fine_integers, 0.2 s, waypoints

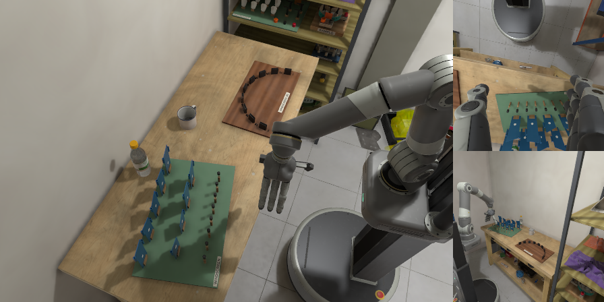R 476 137 269, 0 0 -100, 0 100 0, 152, tips 0 -92 176, 30 90 178, 0 90 178, -30 90 178. Base. Camera 499 735 1338, 13 -54 -83, -97 -24 0
47605,13703,26926,8,31396,-38,15230,0,-9237,17604,3034,9017,17822,0,9017,17821,-3034,9018,17821,0,0,0

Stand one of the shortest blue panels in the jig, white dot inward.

47782,13713,26852,6,31417,-6,15230,0,-9233,17606,3034,9012,17824,0,9012,17824,-3034,9012,17824,6958,89,302
